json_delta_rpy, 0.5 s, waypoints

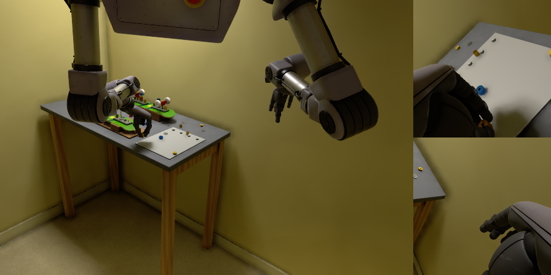R 306 -330 1006, 0 0 -100, 100 0 0, 96, tips 15 -12 123, 26 105 124, 5 106 125, -16 106 122, -40 102 103. L 363 192 833, 0 0 -100, -73 68 0, 5, tips 15 -38 124, 21 -57 125, 5 -58 125, -12 -42 57, -27 -39 52. Base. Camera -693 -130 1348, 90 4 -43, 9 -99 8

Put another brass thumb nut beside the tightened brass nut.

{"right": {"position": {"x": 0.3, "y": 0.2, "z": 0.0}}, "left": {"position": {"x": 87.0, "y": 73.9, "z": 63.2}, "rotation": {"roll": -0.1, "pitch": 0.4, "yaw": 30.7}, "grip": 0.00, "thumb": {"thumb_x": 2.2, "thumb_y": -16.1, "thumb_z": -6.4}, "index": {"index_x": -0.9, "index_y": 9.4, "index_z": -4.0}, "middle": {"middle_x": 0.0, "middle_y": 7.0, "middle_z": -3.2}, "ring": {"ring_x": -0.1, "ring_y": -1.5, "ring_z": -1.1}, "little": {"little_x": -0.1, "little_y": -1.5, "little_z": -2.1}}, "base": {"forward": 0.1, "left": -0.2, "turn_left": 0.0}}
